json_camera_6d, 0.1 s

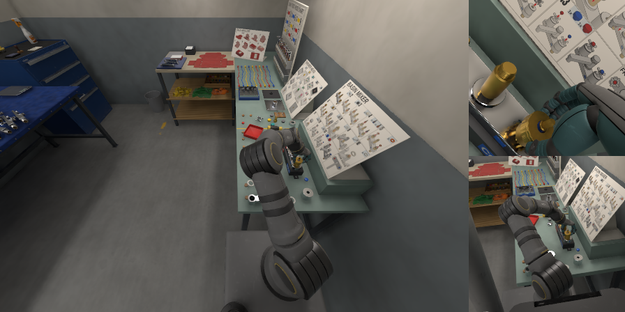R 331 24 799, -1 64 77, 100 -5 6, 31, tips 12 16 105, 20 61 105, 5 59 105. Base. Head 0 50. Camera 1516, 0 -64 -77
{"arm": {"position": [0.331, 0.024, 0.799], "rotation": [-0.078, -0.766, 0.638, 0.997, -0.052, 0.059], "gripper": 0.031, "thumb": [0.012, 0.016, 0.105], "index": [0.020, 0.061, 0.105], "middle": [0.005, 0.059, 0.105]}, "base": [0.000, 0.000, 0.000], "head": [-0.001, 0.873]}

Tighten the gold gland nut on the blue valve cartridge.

{"arm": {"position": [0.329, 0.022, 0.800], "rotation": [0.079, -0.761, 0.644, 0.997, 0.063, -0.047], "gripper": 0.016, "thumb": [0.016, 0.040, 0.098], "index": [0.018, 0.048, 0.102], "middle": [0.005, 0.049, 0.102]}, "base": [0.000, 0.000, 0.000], "head": [-0.001, 0.873]}
